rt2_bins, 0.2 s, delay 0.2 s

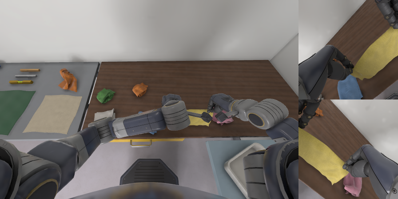R 367 -290 956, 4 0 -100, 98 21 4, 0, tips 12 49 122, 21 45 124, 1 53 126, -13 46 121, -27 49 109. L 366 -111 957, 4 0 -100, -98 19 -4, 0, tips 13 -39 124, 22 -49 125, 8 -50 125, -13 -47 122, -28 -49 109. Base. Head 0 57. Camera 102 -2 1470, 54 0 -84, 0 -100 0

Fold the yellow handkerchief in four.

0 131 128 114 128 141 128 255 128 128 128 128 128 128 128 128 128 128 128 128 128 128 128 132 128 115 128 140 128 255 128 128 128 128 128 128 128 128 128 128 128 128 128 128 128 128 128 128 128 128
